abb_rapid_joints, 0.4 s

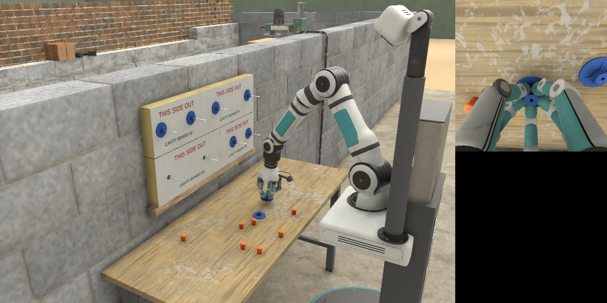R joints 16 25 118 0 30 -52, 527 -137 49, 11 -3 -99, 81 58 7, 15, tips 0 -15 146, 15 -5 146, 9 13 146, -9 12 147, -14 -4 146. Torso joints 453. Base. Camera -205 1345 882, 50 -79 -35, -85 -53 -2
MoveAbsJ [16.4,25.5,118.3,0.3,29.6,-52.1], vmax, fine, tool0;
g_MoveTo 14.7;
Set_thumb [0.0,-15.3,146.4];
Set_index [14.5,-5.4,146.2];
Set_middle [8.9,12.5,146.4];
Set_ring [-9.1,12.5,146.5];
Set_little [-13.9,-4.5,145.8];
Set_torso [453.5];
Set_base [0.0,0.0,0.0];

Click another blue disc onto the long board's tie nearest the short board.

MoveAbsJ [12.5,18.6,127.4,3.2,10.5,-50.4], vmax, fine, tool0;
g_MoveTo 0.1;
Set_thumb [0.0,-9.0,143.2];
Set_index [6.1,-1.3,141.1];
Set_middle [3.5,4.5,141.3];
Set_ring [-2.3,4.4,140.7];
Set_little [-6.8,-2.4,141.8];
Set_base [0.1,0.0,0.0];
